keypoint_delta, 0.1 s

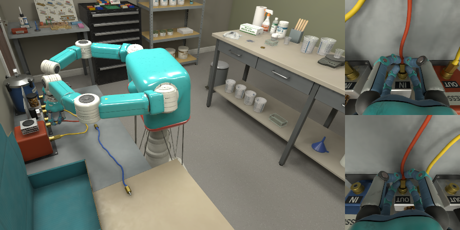R -635 720 1071, -18 98 -12, -21 -15 -96, 13, tips 0 -9 121, 13 0 122, 0 17 122, -14 0 121. L -543 718 916, -11 99 -8, 97 8 -25, 13, tips 0 11 122, 11 0 122, 0 -16 122, -16 0 122. Base. Camera 768, 3 58 82, 100 -5 0

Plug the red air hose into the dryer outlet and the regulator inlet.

R490500494495497487500500512t500529475i460500459m500459463r539500463 L494500495487499504512501497t500470474i460500459m500541460r540500461 B500500500
